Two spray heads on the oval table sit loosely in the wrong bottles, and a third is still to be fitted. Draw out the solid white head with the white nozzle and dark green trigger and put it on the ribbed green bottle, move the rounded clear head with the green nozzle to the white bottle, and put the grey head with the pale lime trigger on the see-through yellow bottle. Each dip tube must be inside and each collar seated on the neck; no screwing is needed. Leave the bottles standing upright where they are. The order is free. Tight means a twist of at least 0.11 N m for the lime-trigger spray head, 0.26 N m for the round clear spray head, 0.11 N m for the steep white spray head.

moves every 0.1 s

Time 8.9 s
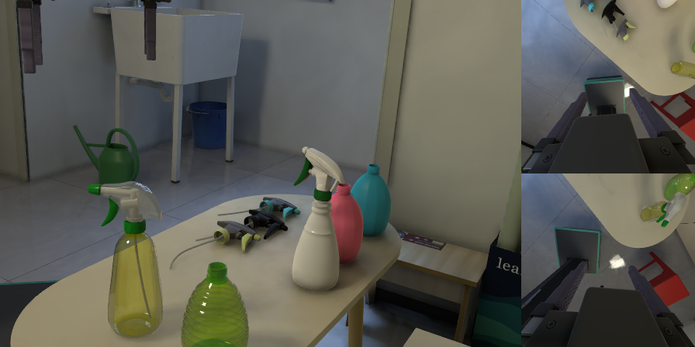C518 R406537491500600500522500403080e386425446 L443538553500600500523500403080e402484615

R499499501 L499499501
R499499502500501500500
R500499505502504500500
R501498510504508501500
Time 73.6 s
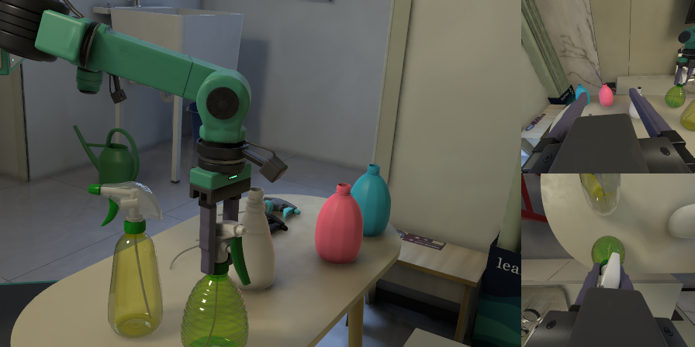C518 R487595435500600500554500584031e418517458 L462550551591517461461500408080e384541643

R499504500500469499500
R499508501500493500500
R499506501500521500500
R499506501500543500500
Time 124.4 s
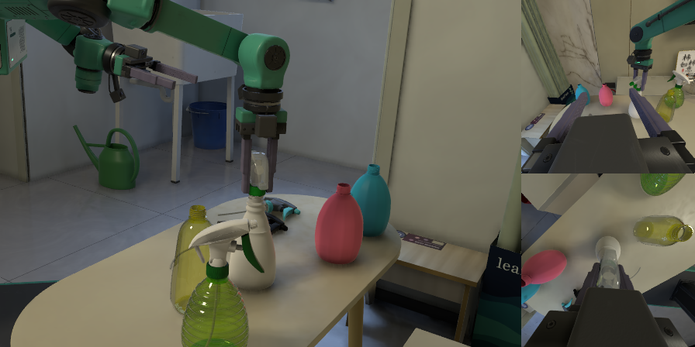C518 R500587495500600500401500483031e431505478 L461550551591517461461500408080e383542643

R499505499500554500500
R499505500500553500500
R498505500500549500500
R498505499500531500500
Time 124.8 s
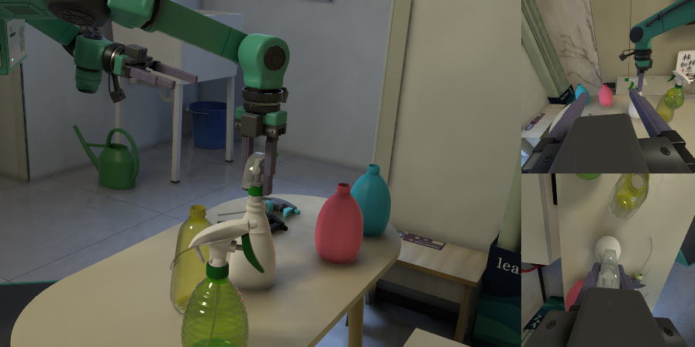C518 R500587495500600500418500557031e431505478 L461550551591517461461500408080e383542643

R499505499500512500500
hold
hold
R498500499
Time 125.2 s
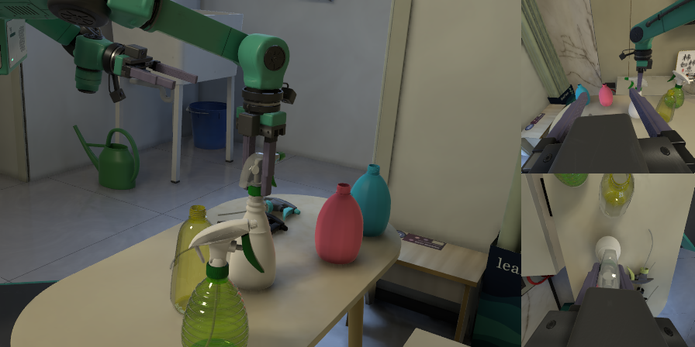C518 R500587495500600500424500565031e431505478 L461550551591517461461500408080e383542643

R498495499500496500500
R499494499500478500500
R499496500500458500500
R498498500500449500500
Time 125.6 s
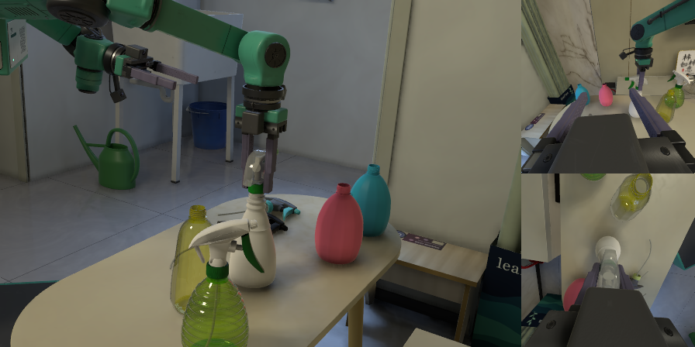C518 R500586495500600500407500537031e431505477 L462550551591517461461500408080e383542643

R499499500500448500500e501502502
R500499501500448499500
R499499501500447499500
R498499500500447500500
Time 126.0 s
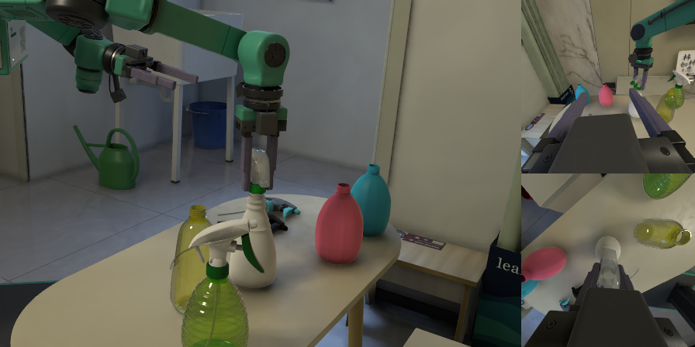C518 R500586495500600500409500459031e430506476 L462550551591517461461500408080e383542643

R499499500500447500500e502501503
R499499500500448500500
R499498501500448500500
R499499501499447500500
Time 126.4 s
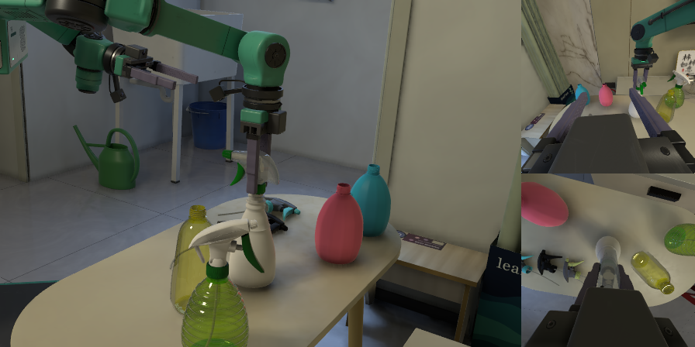C518 R500586495500600501466500406031e430507475 L462550551591517461461500408080e383542643

R499499500499447500500
R499499500500447500500e500500502
R499499500500447500500
R499498501500447500500
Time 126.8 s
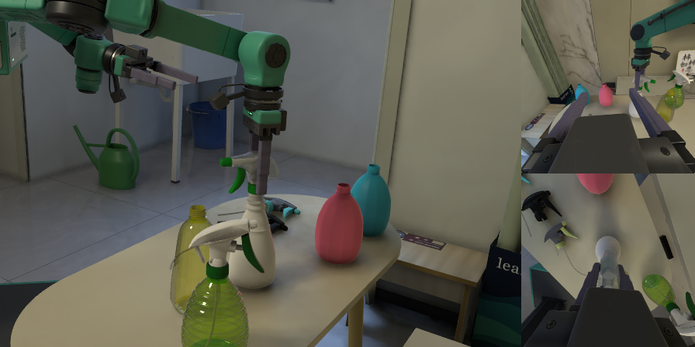C518 R500586495500600500536500407031e430508475 L462550551590517461461500408080e383542643

R498498500500448500500
R498499500500448500500e500500501
R499499501500447499500
R499498501500447499500
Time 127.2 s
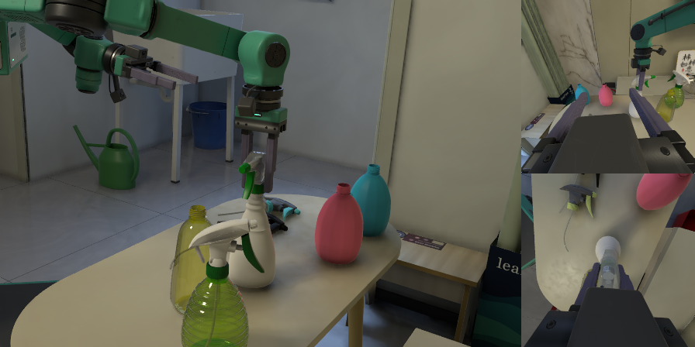C518 R500586495500600500595500470031e430509475 L462550551591517461461500408080e383542643

R498499500500447500500
R499499500500447500500
R499499500500448500500e502500503
R499499500500448500500
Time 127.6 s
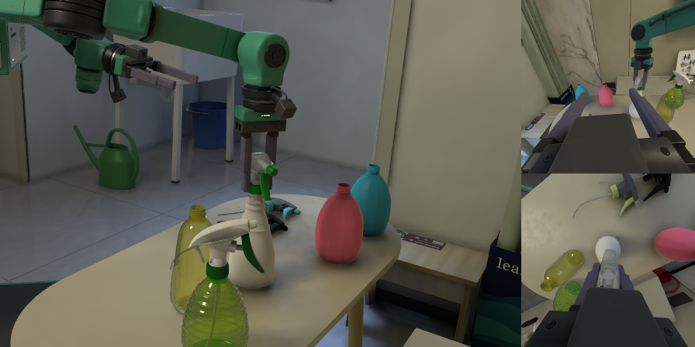C518 R500586495500600500592500539031e430510474 L462550551591517461461500408080e383542643

R499498501500447500500
R499499500500447500500
R499499500500447499500e501500500
R498499500500447499500
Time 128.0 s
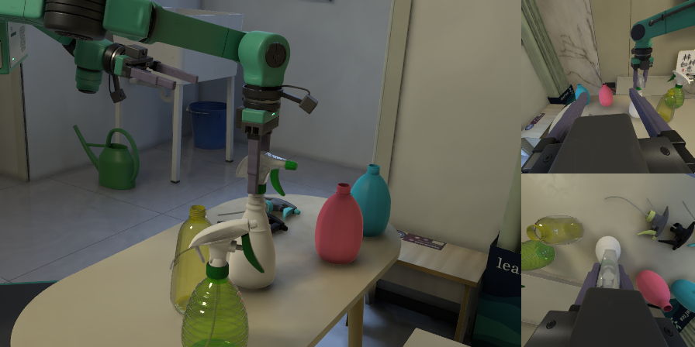C518 R500586495500600500526500597031e430510474 L462550551591517461461500408080e383542643

R499499500500451500500
R499504500500470500500
R499508501500493500500
R499506501500521500500
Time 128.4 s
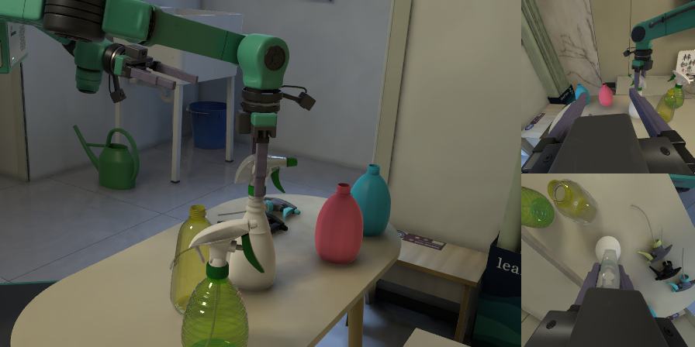C518 R500587495500600500481500598031e430512474 L461550551591517461461500408080e383542643

R499505501500543500500e502499503
R499505500500552500500
R499505500500554500500
R499505500500554500500
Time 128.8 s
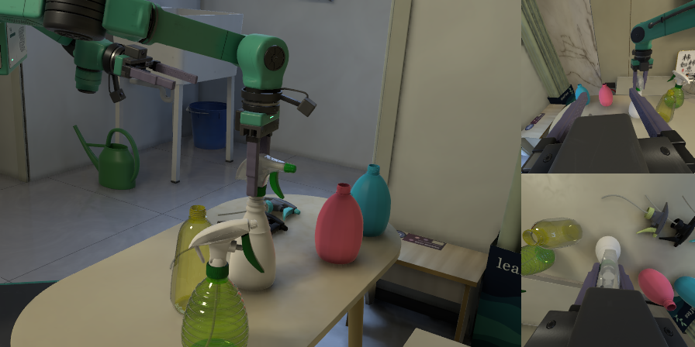C518 R500587495500600500549500587031e430511475 L461550551591517461461500408080e383542643

R499505500500554500500e501501502
R499505500500555500500e502500503
R499505500500555500500e501500502
R499505500501554500500e502500501
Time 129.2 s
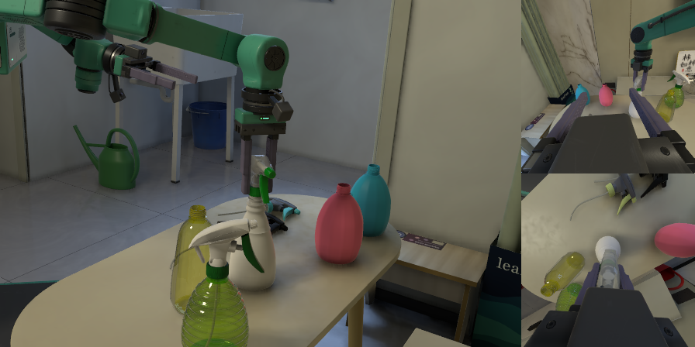C518 R500588495500600500597500524031e430511475 L461550551591517461461500408080e383542643

R499505500501554500500e501499502
R499505500500555500500e501500502
R499505500501555500500e502500502
R499505500501554500500
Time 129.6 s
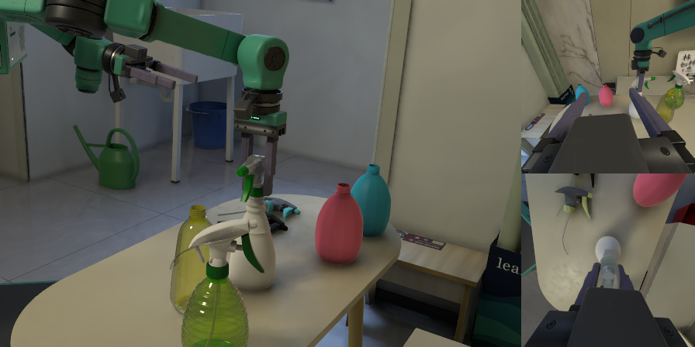C518 R500588495500600500584500446031e430509476 L461550551591517461461500408080e383542643

R499505500500554500500
R499505500501554500500
R499505500501555500500e501500502
R498505500500555500500e502498503
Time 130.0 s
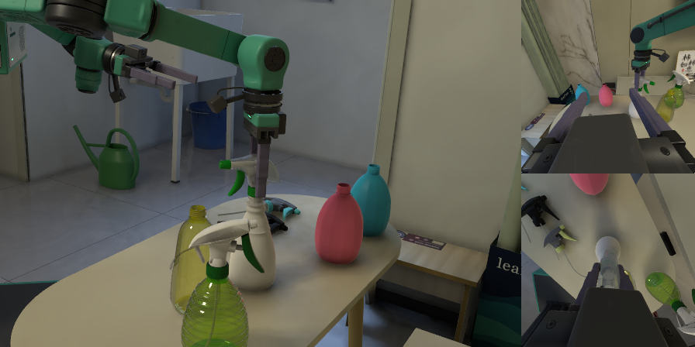C518 R500588495500600500529500404031e431509476 L461550551591517461461500408080e383542643

R498505500500554500500e502500502
R499505500501554500500e502501502
R499505500501555500500e501500502
R498505501500555500500e500498502
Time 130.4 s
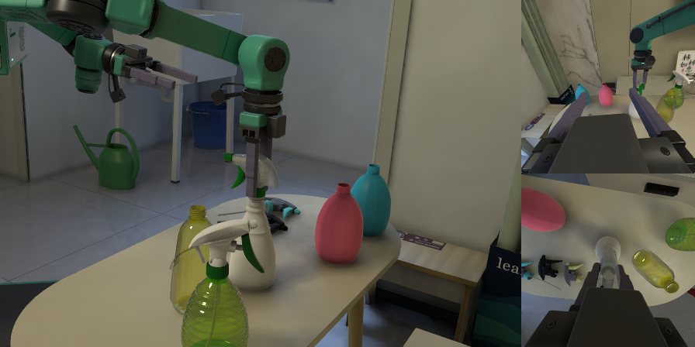C518 R500588495500600500451500413031e431508477 L461550551591517461461500408080e383542643

R498505501500554500500
R499505500501554500500
R499505500501554500500
R499505500500554500500e500498503
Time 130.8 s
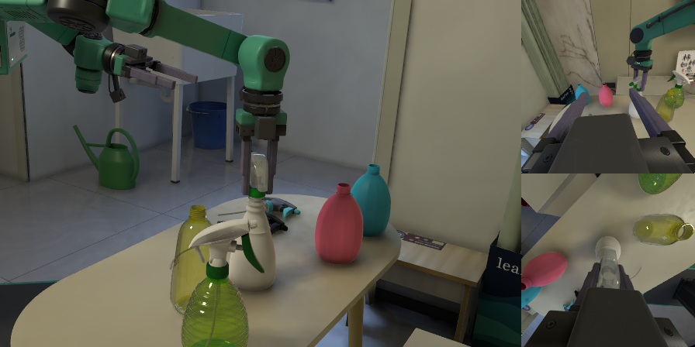C518 R500588495500600500401500486031e431507477 L461550551591517461461500408080e383542643

R498505500500555500500e501497503
R498505500500555500500e501497503
R499505500500550500500
R499505500500532500500
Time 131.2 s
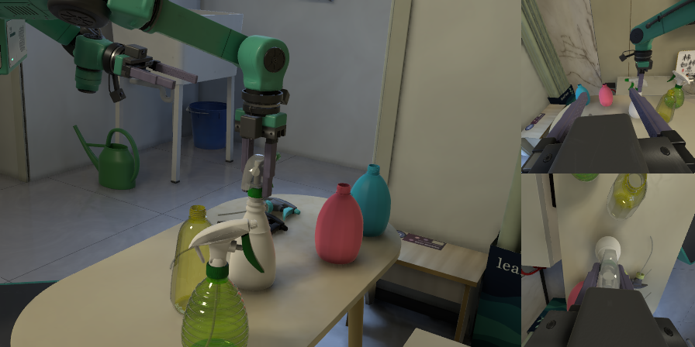C518 R500588495500600500420500560031e431505478 L461550551591517461461500408080e383542643

hold
hold
hold
R499500500
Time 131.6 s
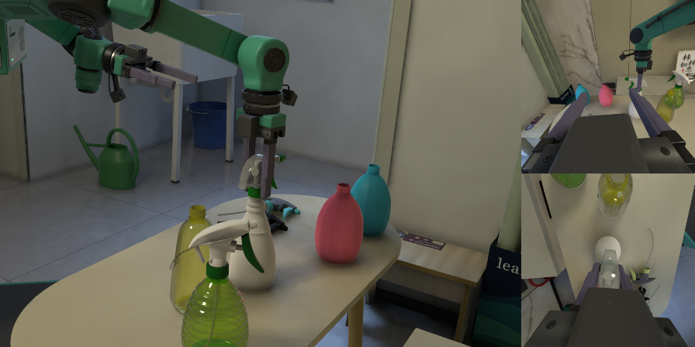C518 R500588495500600500426500567031e431505478 L461550551591517461461500408080e383542643

R499495500500497500500
R499494500500479500500
R498495501500459500500
R498498500500449500500
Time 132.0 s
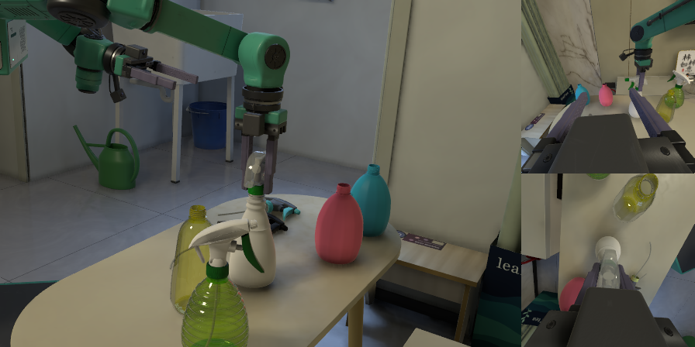C518 R500587495500600500405500531031e431505477 L461550551591517461461500408080e383542643

R499499500500447500500e500502501
R499499500500447500500
R499499501500447500500
R498499500500447500500
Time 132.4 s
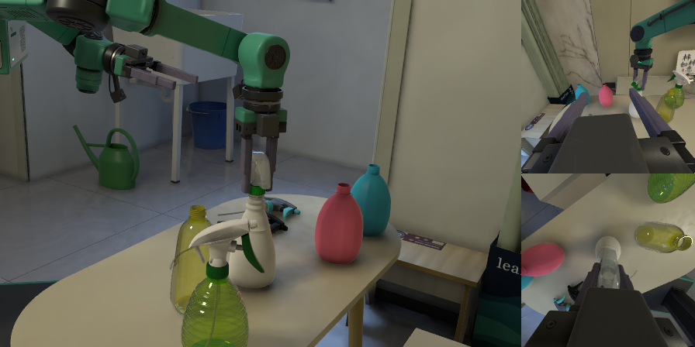C518 R500587495500600500408500462031e430507476 L462550551591517461461500408080e383542643

R499499500500447500500e501502502
R499499500500447500500
R499498501500447500500
R499499501500447500500
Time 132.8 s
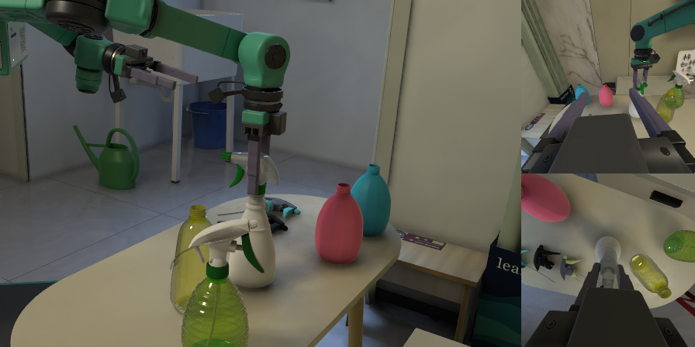C518 R500587495500600500464500407031e430508476 L462550551591517461461500408080e383542643

R499499500500447500500e502501503
R499499500500447500500
R499499501500447499500
R499499500500448499500
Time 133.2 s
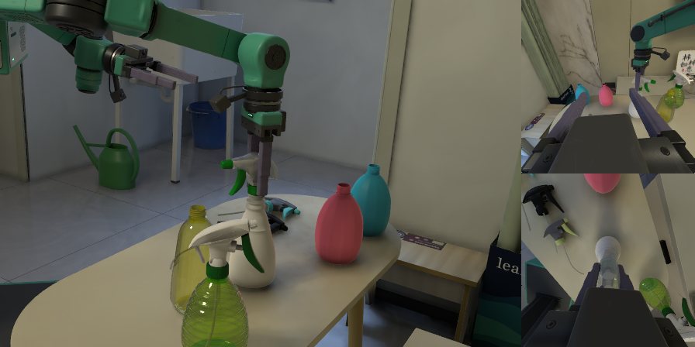C518 R500587495500600500552500414031e430509475 L462550551591517461461500408080e383542643

R499498500500448500500e501502502
R499499501500447500500
R499499501500447500500
R498499500499447500500e499500502
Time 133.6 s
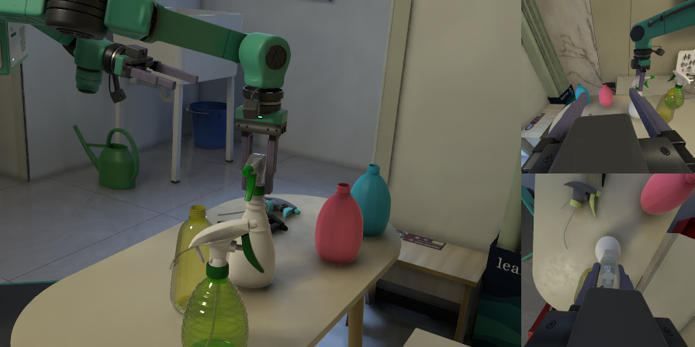C518 R500587495499600500597501478031e430510475 L462550551591517461461500408080e383542643

R498499500500447499500
R499498500500447499500
R499498500500447500500
R499499501500447500500e502501503
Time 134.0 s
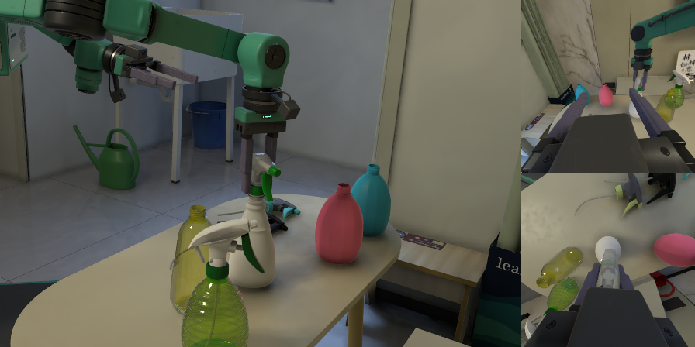C518 R500587495500600500589500547031e430511474 L461550551591517461461500408080e383542643

R499499501500447500500
R499498501500447500500
R499499500500447500500e500502500
R498499499500447500500
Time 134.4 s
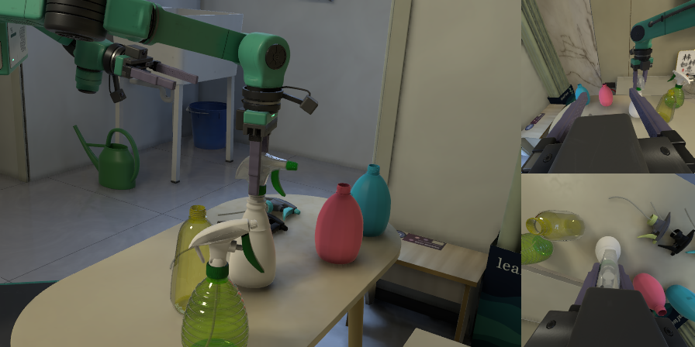C518 R500587495500600500518500598031e430511475 L462550551591517461461500408080e383542643

R498500500500451500500
R499506501500469500500
R499510500500493499500e502501503
R499508500500521500500
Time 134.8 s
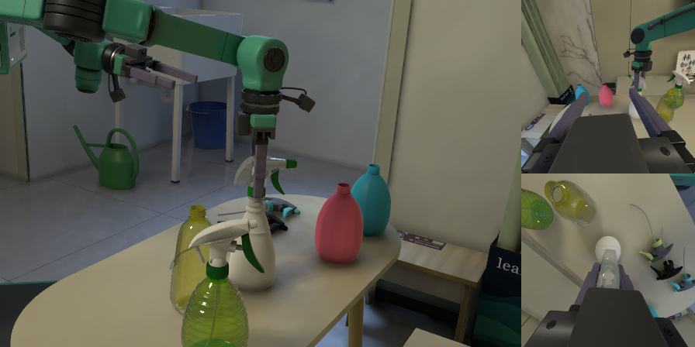C518 R500588495500600500487500599031e430512475 L461550551591517461461500408080e383542643

R499508500500543500500
R500508500500552500500
R499508500501554500500
R499508500500554500500e500499501
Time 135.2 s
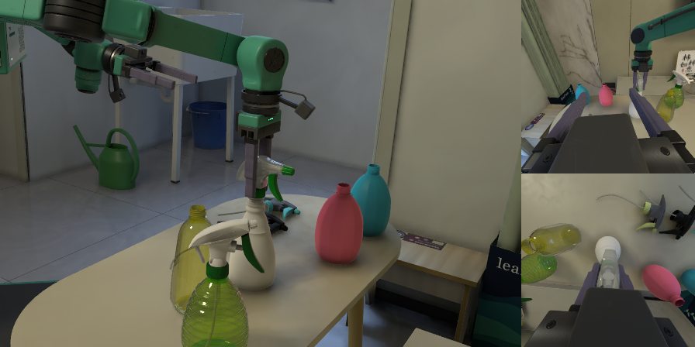C518 R500588495500600500550500586031e430512475 L461550551591517461461500408080e383542643

R499508500500554500500e501498502
R499508500501555500500e501500501
R499508500501555500500
R499508500501555500500
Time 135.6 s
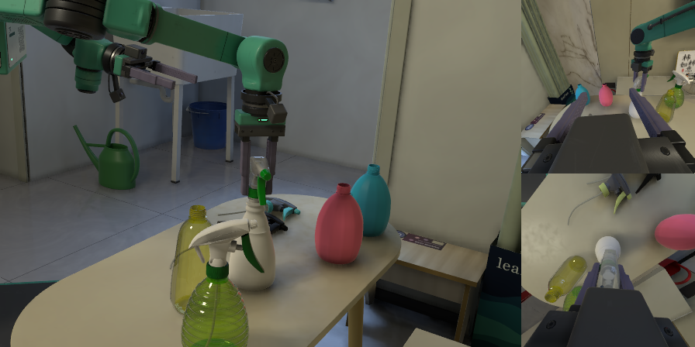C518 R500588495501600500597500523031e430511475 L461550551591517461461500408080e383542643

R499508500501554500500
R499508500501554500500e502500502
R499508500501555500500e501499503
R499508500501555500500e501500502
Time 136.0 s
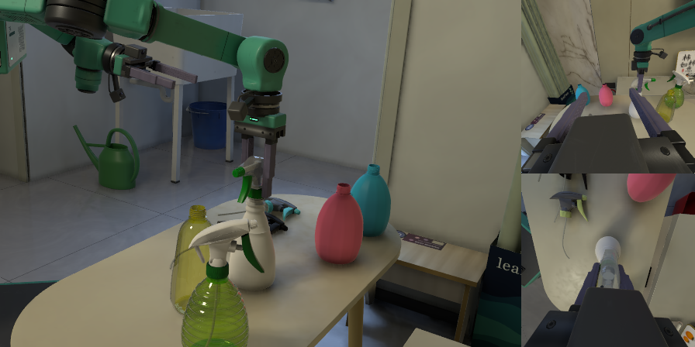C518 R500588495500600499578499437031e431510476 L461550551591517461461500408080e383542643

R499508500501554500500
R499508500501554500500
R499508500501555500500
R499508500501555500500e501500502
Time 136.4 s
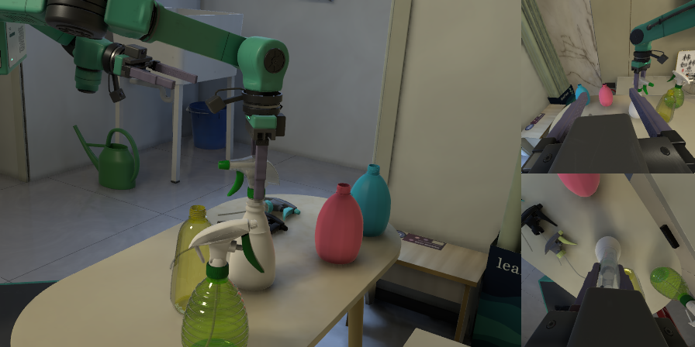C518 R500589495500600500508500400031e431510476 L461550551591517461461500408080e383542643

R499508500501554500500e501499502
R499508500501554500500e501499502
R499508500501555500500
R499508500501555500500
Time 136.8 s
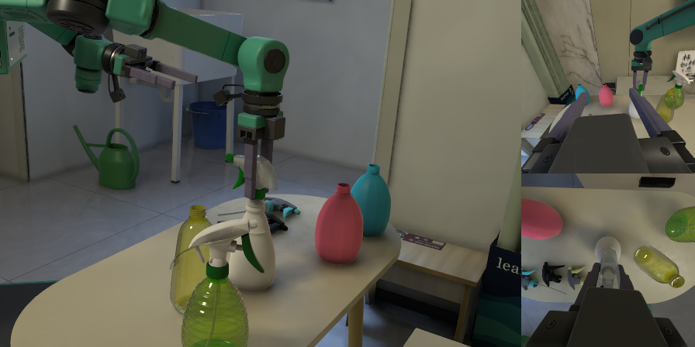C518 R500589495500600500433500425031e431508477 L461550551591517461461500408080e383542643

R499508500501554500500
R499508500501554500500
R499508499500555500500e501499503
R498508499500555500500e501498502
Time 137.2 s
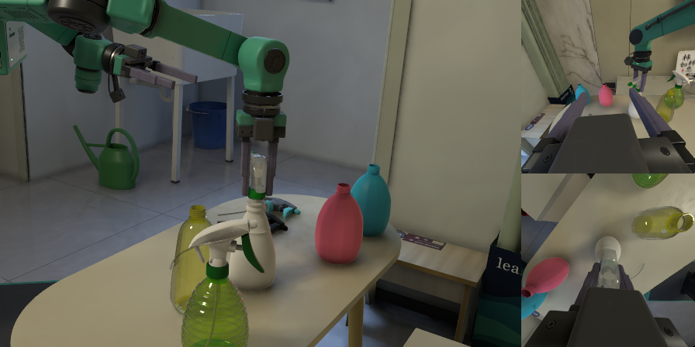C518 R500589495500600500400500496031e431508478 L461550551591517461461500408080e383542643

R498508499500555500500e501500501
R499508499500555500500e500499502
R499508499500552500500e501499503
R499508499500533500500
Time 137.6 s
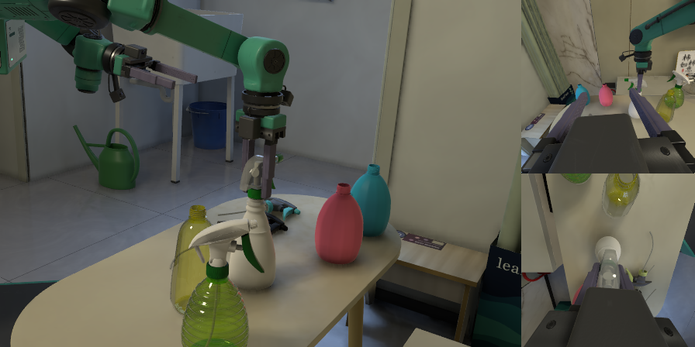C518 R500589496500600500424500565031e431506478 L461550551591517461461500408080e383542643

hold
R499508499500503500500
hold
R499507499 L501501498
R499498499 L503507491500501500500
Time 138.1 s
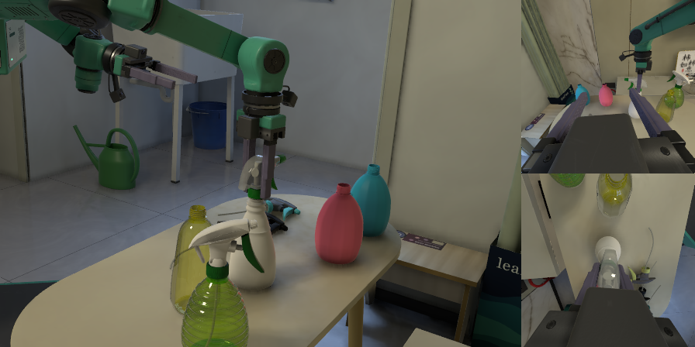C518 R500589496500600500426500568031e431506479 L461550551591517461461500408080e383542643

R498488499500499500500 L505515483500503500500
R498483500500491500500 L506523472500505500500e512510481
R496484502500483500500 L507529464500506500500e515513474
R496489502500478500500 L509532461500507500500e514515470
